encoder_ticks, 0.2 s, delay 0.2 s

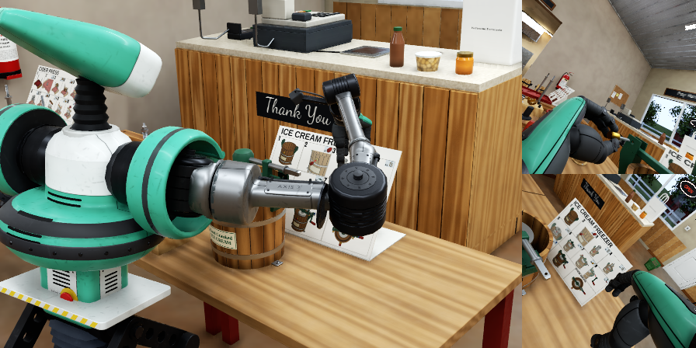R joints 82 76 -56 113 -102 72 -157, 521 -301 333, 5 2 -100, 98 21 5, 71, tips 14 4 124, 24 89 126, 6 90 126, -10 41 67, -21 39 59. L joints 36 45 -73 125 -65 -97 152, 485 148 249, 98 -16 -8, -18 -84 -51, 7, tips 16 -36 124, 25 -58 125, 6 -58 125, -10 -43 56, -22 -42 51. Torso joints 229. Base. Camera -757 -897 846, 78 51 -36, 53 -85 -4
2980,2916,1415,3329,892,2865,267,71,14,4,124,24,89,126,6,90,126,-10,41,67,-21,39,59,2460,2560,1215,3466,1309,947,3780,7,16,-36,124,25,-58,125,6,-58,125,-10,-43,56,-22,-42,51,229,0,0,2048

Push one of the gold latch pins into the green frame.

2980,2916,1415,3329,893,2865,267,70,15,3,125,24,90,126,6,90,126,-10,41,67,-21,39,59,2466,2540,1223,3446,1322,949,3766,0,17,-47,121,23,-52,123,6,-52,123,-11,-43,56,-22,-42,51,229,0,0,2048
